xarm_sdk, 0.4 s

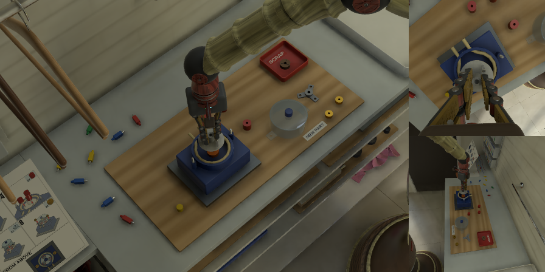R 615 360 178, -1 -1 -100, -66 -75 1, 15. Camera -20 1000 1563, 39 -38 -84, -76 -64 -7
arm.set_servo_cartesian([614.7, 360.3, 177.8, 179.5, 0.0, -41.3])
arm.set_gripper_position(98)

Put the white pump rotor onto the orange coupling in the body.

arm.set_servo_cartesian([614.2, 360.2, 167.5, 179.5, 0.0, -41.3])
arm.set_gripper_position(57)
